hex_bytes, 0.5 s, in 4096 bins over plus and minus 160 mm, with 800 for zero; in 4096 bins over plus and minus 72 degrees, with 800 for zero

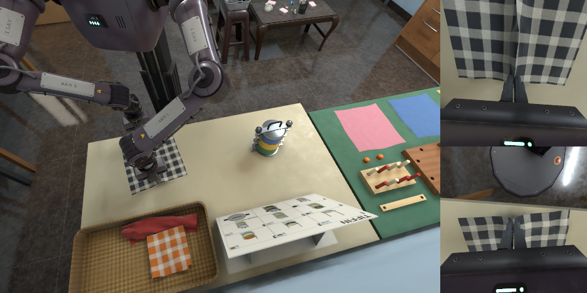R -348 809 544, 0 100 0, 92 0 39, 2. L -253 809 321, 0 100 0, 92 0 39, 2. Base. Camera 844, 1 86 51, 100 -1 0

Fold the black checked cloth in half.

7D8838630800800800FFF7D582663680180280EFFF800800800
